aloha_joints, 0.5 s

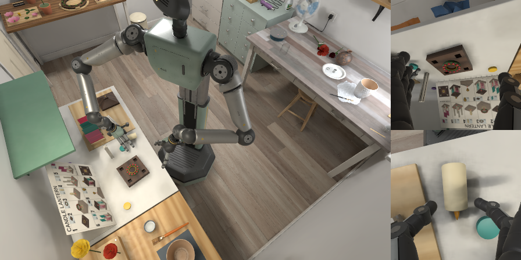R joints 57 53 -101 91 -58 0 73, 349 -278 840, -28 22 -94, 61 79 0, 56, tips 0 -38 145, 23 100 131, 0 36 147, -23 103 129. L joints 24 41 -57 124 -55 -52 -14, 403 46 969, 35 -36 -86, 76 65 4, 126, tips 0 76 145, 23 -74 147, 0 -74 147, -23 -74 147. Torso joints 922. Base. Camera 819 434 2105, -49 -21 -84, -44 90 3
[0.419, 0.714, -1.004, 2.160, -0.955, -0.916, -0.242, 1.00, 0.000, 0.076, 0.145, 0.023, -0.074, 0.147, 0.000, -0.074, 0.147, -0.023, -0.074, 0.147, 0.999, 0.917, -1.766, 1.590, -1.017, -0.004, 1.267, 0.45, 0.000, -0.038, 0.145, 0.023, 0.100, 0.131, 0.000, 0.036, 0.147, -0.023, 0.103, 0.129, 0.922, 0.000, 0.000, 0.000]

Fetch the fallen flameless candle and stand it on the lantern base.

[0.419, 0.715, -1.003, 2.160, -0.955, -0.915, -0.242, 1.00, 0.000, 0.076, 0.145, 0.023, -0.074, 0.147, 0.000, -0.074, 0.147, -0.023, -0.074, 0.147, 0.973, 0.899, -1.770, 1.563, -0.991, -0.013, 1.256, 0.45, 0.000, -0.038, 0.145, 0.023, 0.104, 0.128, 0.000, 0.036, 0.147, -0.023, 0.103, 0.129, 0.922, 0.000, 0.000, 0.000]
